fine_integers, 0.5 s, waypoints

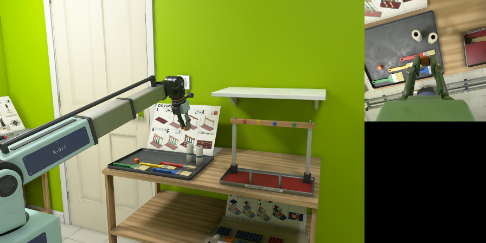R 908 -188 1019, 38 -7 -92, -19 -98 0, 23. Base. Camera -462 -796 1337, 89 41 -19, 41 -91 -2
90758,-18776,101869,30344,-2893,6072,2274,0,0,0

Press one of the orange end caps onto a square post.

91895,-36945,110188,29381,-5739,6069,942,0,-13,0
